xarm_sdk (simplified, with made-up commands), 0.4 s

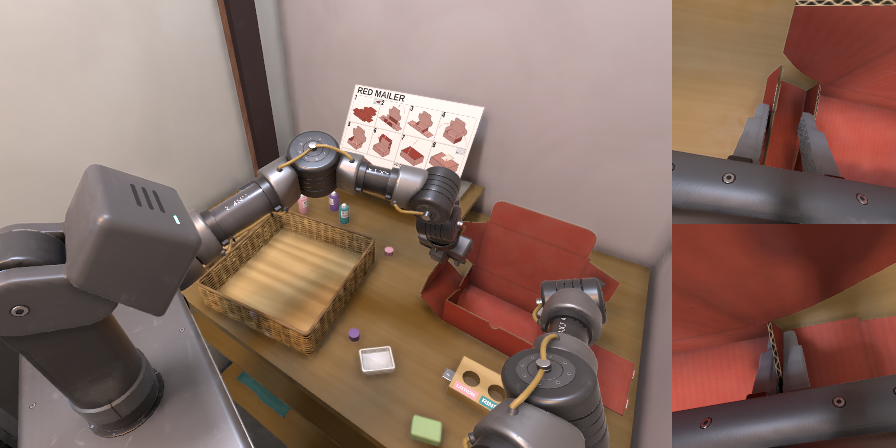R 819 -117 20, 52 16 -84, 30 -96 0, 2. L 707 129 117, 48 13 -87, 25 -97 0, 30. Base. Camera 132 -267 751, 42 66 -62, 82 -57 -5
right.set_servo_cartesian([818.5, -116.7, 20.3, 179.9, -32.9, 17.3])
right.set_gripper_position(17)
left.set_servo_cartesian([706.8, 128.6, 117.5, -179.8, -30.0, 14.6])
left.set_gripper_position(233)
base.move(0.0, 0.0, 0.0)

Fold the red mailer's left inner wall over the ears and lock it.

right.set_servo_cartesian([823.2, -115.1, 7.9, 180.1, -35.0, 16.8])
right.set_gripper_position(2)
left.set_servo_cartesian([720.7, 84.7, 124.1, -179.8, -29.8, 14.6])
left.set_gripper_position(232)
base.move(0.1, 0.0, 0.0)
